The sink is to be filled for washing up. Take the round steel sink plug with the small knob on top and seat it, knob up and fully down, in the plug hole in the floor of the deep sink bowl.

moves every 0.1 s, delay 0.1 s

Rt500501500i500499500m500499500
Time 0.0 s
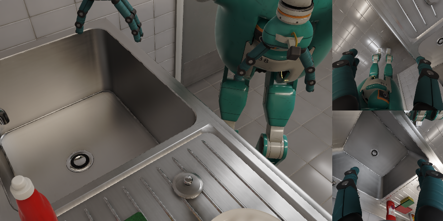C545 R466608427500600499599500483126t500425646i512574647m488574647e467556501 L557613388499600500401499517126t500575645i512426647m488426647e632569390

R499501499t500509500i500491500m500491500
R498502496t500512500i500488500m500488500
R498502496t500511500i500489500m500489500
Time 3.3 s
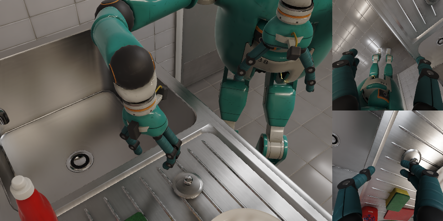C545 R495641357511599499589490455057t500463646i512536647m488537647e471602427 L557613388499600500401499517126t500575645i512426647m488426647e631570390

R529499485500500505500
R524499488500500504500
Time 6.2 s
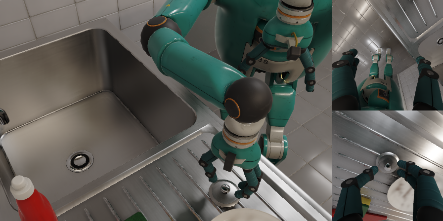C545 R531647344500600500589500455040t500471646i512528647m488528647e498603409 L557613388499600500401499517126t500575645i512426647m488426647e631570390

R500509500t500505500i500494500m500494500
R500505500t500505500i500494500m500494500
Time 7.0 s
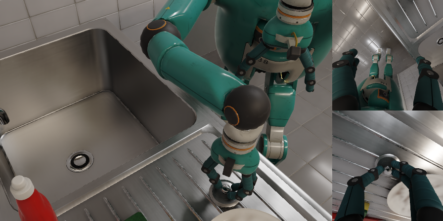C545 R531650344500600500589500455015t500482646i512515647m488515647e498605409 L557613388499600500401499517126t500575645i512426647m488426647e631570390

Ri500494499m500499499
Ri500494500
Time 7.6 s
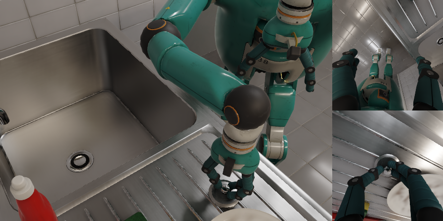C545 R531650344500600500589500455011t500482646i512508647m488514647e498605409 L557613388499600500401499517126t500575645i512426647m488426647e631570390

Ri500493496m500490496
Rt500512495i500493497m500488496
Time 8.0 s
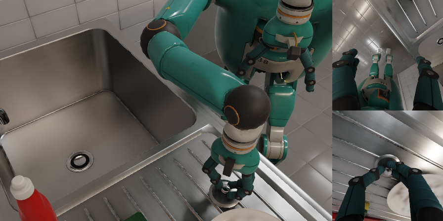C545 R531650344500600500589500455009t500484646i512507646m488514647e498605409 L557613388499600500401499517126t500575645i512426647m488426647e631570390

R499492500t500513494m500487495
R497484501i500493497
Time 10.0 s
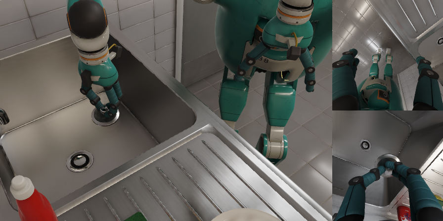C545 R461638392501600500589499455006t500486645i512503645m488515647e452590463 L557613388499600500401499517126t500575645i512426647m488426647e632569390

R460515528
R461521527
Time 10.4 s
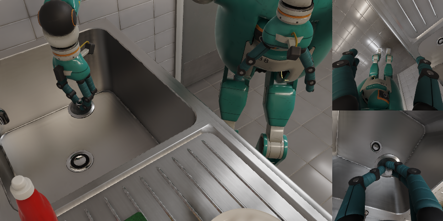C545 R444645405501600500589500455006t500486645i512503645m488515647e451585477 L557613388499600500401499517126t500575645i512426647m488426647e632569390

R474540519
R481545515
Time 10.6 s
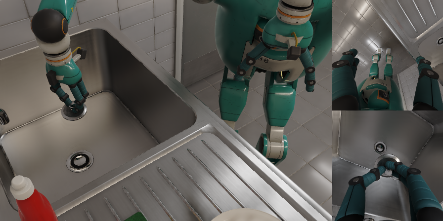C545 R437653409501600500589500455006t500486645i512503645m488515647e451584481 L557613388499600500401499517126t500575645i512426647m488426647e632569390

R486549511
R489550508
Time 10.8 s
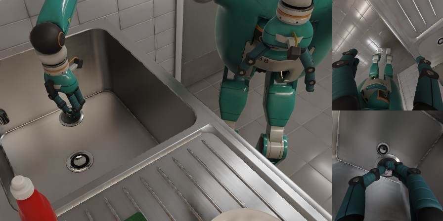C545 R433664412501600501589500455006t500486645i512503645m488515647e450585482 L557613388499600500401499517126t500575645i512426647m488426647e632569390

R491551507
R492550506t500514494i500498500m500480491
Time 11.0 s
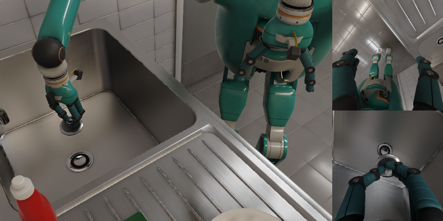C545 R431675414500600501589500455006t500486645i512503645m488515647e450589480 L557613388499600500401499517126t500575645i512426647m488426647e632569390

R493551506
R494549505
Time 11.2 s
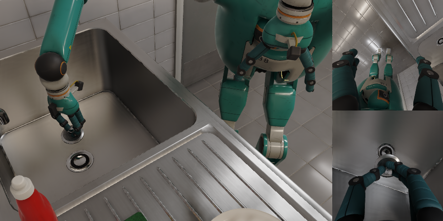C545 R429686415501600501589500455006t500486645i512504645m488515647e449593479 L557613388499600500401499517126t500575645i512426647m488426647e632569390

R496547504e500522489
R498541503
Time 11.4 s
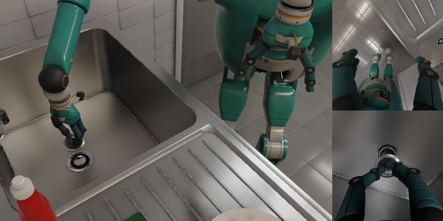C545 R428697416500600501589500455006t500486645i512504645m488515647e449599476 L557613388499600499401499517126t500575645i512426647m488426647e632569390

R499534501
R499528501
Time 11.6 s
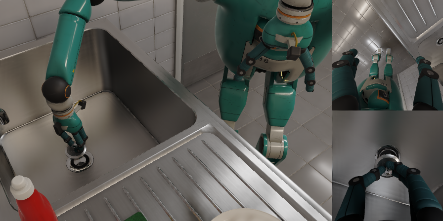C545 R427706416500600501589500455006t500486645i512504645m488515647e449604474 L557613388499600500401499517126t500575645i512426647m488426647e632569390

R500522500
R500514500
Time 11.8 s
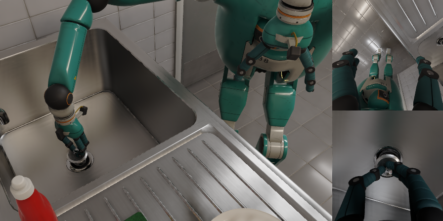C545 R427712416500600500589500455006t500486645i512504645m488515647e449608472 L557613388499600499401499517126t500575645i512426647m488426647e632569390

R501508500
R500503500
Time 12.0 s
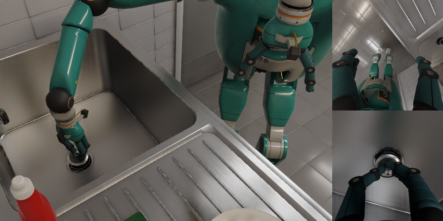C545 R427715416500600500589500455006t500486645i512504645m488515647e449611471 L557613388499600500401499517126t500575645i512426647m488426647e632569390

R500501500
hold
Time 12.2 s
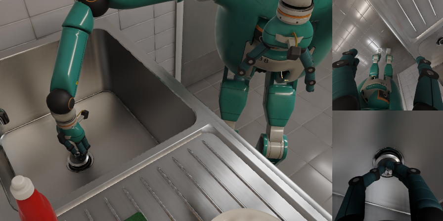C545 R427715416500600500589500455006t500486645i512504645m488515647e449611471 L557613388499600499401499517126t500575645i512426647m488426647e632569390

hold
R500501500
R501502500
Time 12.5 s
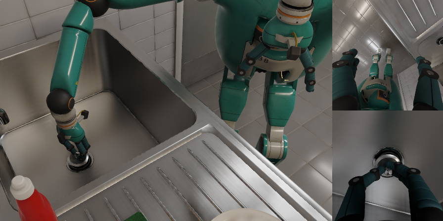C545 R427715416500600500589500455006t500486645i512504645m488515647e449612471 L557613388499600500401499517126t500575645i512426647m488426647e632569390

R502504501i500499499m500479490
R501505501
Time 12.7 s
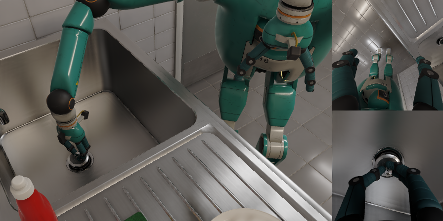C545 R428716416500600500589500455006t500486645i512504645m488515647e449612471 L557613388499600500401499517126t500575645i512426647m488426647e632569390

R501505501
R501504501
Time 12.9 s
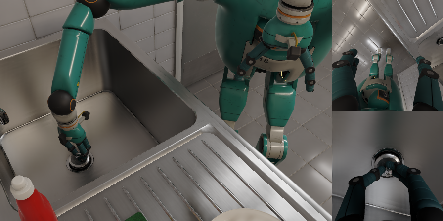C545 R428717417500600500589500455006t500486645i512504645m488515647e450612471 L557613388499600500401499517126t500575645i512426647m488426647e632569390

R500505501
R500505500
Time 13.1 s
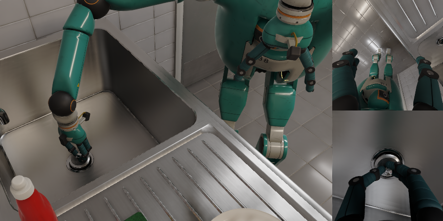C545 R428718417500600500589500455006t500486645i512504645m488515647e450613471 L557613388499600500401499517126t500575645i512426647m488426647e632569390

R500505500
R500505500
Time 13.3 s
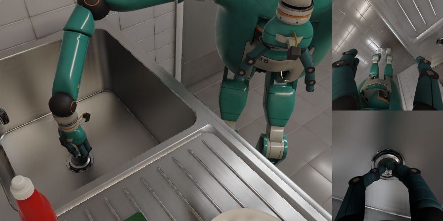C545 R428719417500600500589500455006t500486645i512504645m488514647e450614470 L557613388499600500401499517126t500575645i512426647m488426647e632569390

R501506500m500481491
R500500500i500500501
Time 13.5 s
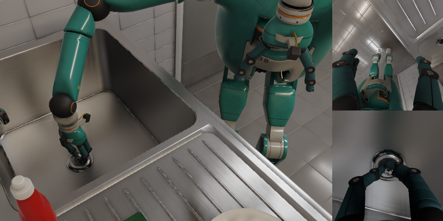C545 R428720417500600500589500455006t500485645i512503645m488514647e450615470 L558613388499600499401499517126t500575645i512426647m488426647e632569390

Rm500480491
hold
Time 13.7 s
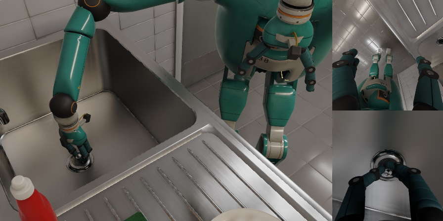C545 R428720417500600500589500455006t500485645i512503645m488514647e450614470 L558613388499600499401499517126t500575645i512426647m488426647e632569390

hold
hold
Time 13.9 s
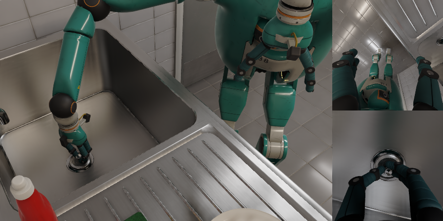C545 R428720417500600500589500455006t500485645i512503645m488514647e450614470 L557613388499600500401499517126t500575645i512426647m488426647e632569390

hold
R500501499t500513495m500482492
Rt500506498m500492497
Rt500499500m500501500
R500500500t500498500i500502500m500502500
R500498500t500497500i500504500m500503500
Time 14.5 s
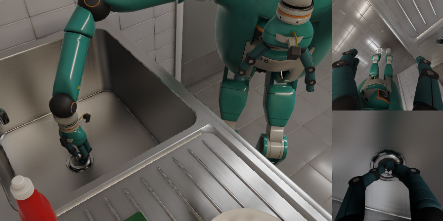C545 R428720417500600500589500455007t500484645i512503645m488515647e450614470 L558613388499600499401499517126t500575645i512426647m488426647e632569390

R500494499t500497500i500505500m500503500
R500487499t500491500i500518501m500509500
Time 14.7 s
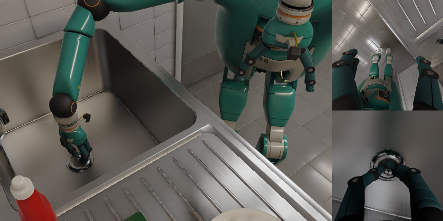C545 R428719417500600500589500455011t500483645i512504645m488517647e450614470 L557613388499600500401499517126t500575645i512426647m488426647e632569390

R500481500t500483500i500523501m500516500
R500474501t500479500i500525501m500520500
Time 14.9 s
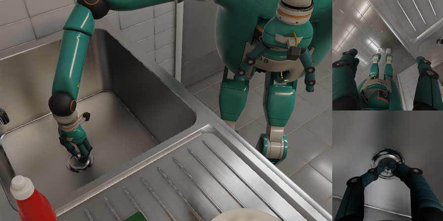C545 R428717417500600500589500455017t500480645i512509646m488519647e449612471 L557613388499600500401499517126t500575645i512426647m488426647e632569390

R500468500t500486500i500520501m500514500
R501461500i500513500
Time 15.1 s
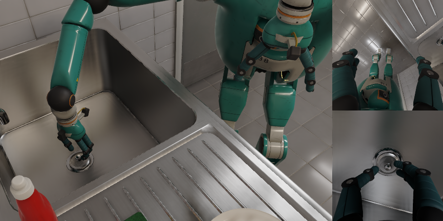C545 R428711417500600500589500455042t500468646i512525647m488531647e449608473 L557613388499600500401499517126t500575645i512426647m488426647e632569390

R503456501
R506452503
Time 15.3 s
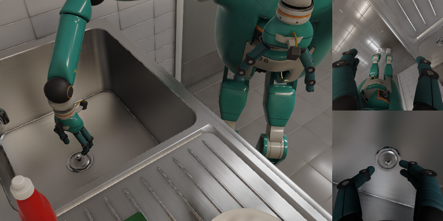C545 R428703417500600500589500455057t500462646i512535647m488537647e449603475 L557613388499600500401499517126t500575645i512426647m488426647e632569390

R509450504
R512450506
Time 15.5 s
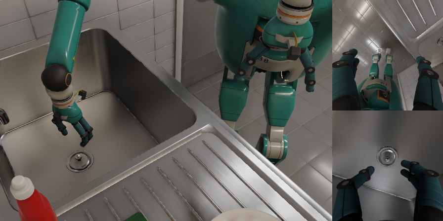C545 R430692417500600500589500455059t500461646i512538647m488538647e449596478 L557613388499600500401499517126t500575645i512426647m488426647e632569390

R514452507
R516454507
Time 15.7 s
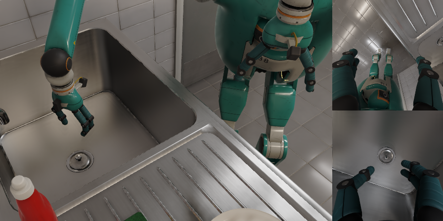C545 R432681419500600500589500455059t500461646i512538647m488538647e450588482 L557613388499600500401499517126t500575645i512426647m488426647e632569390

R517458508500500499500
R514466507
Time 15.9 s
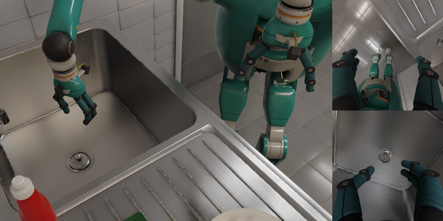C545 R436671421500600500589500455059t500461646i512538647m488538647e451582487 L557613388499600500401499517126t500575645i512426647m488426647e632569390

R511474505
R508482503
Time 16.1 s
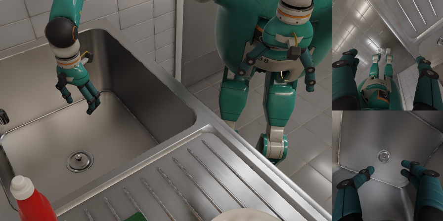C545 R439663422500600500589500455059t500461646i512538647m488538647e453577490 L558613388499600500401499517126t500575645i512426647m488426647e632569390

R505489502
R502495501
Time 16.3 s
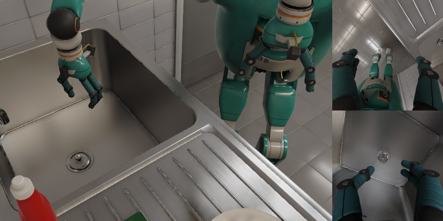C545 R441659423500600500589500455059t500461646i512538647m488538647e454575492 L557613388499600500401499517126t500575645i512426647m488426647e632569390

hold
hold
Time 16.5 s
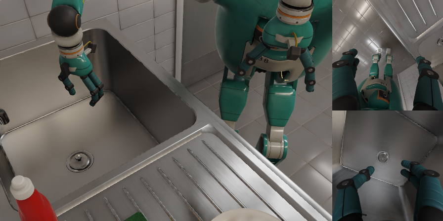C545 R442657423500600500589500455059t500461646i512538647m488538647e454574492 L557613388499600500401499517126t500575645i512426647m488426647e632569390

hold
hold
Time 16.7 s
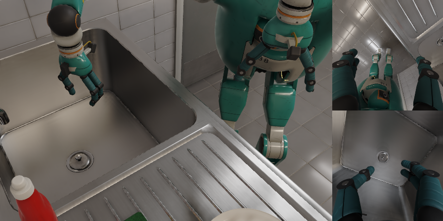C545 R442657423500600500589500455059t500461646i512538647m488538647e454574492 L557613388499600500401499517126t500575645i512426647m488426647e632569390

hold
hold
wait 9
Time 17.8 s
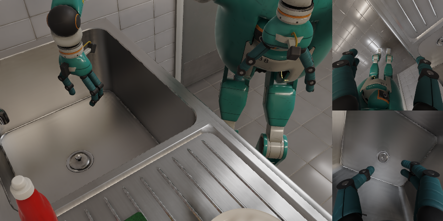C545 R442657423500600500589500455059t500461646i512538647m488538647e454574492 L557613388499600500401499517126t500575645i512426647m488426647e632569390

done
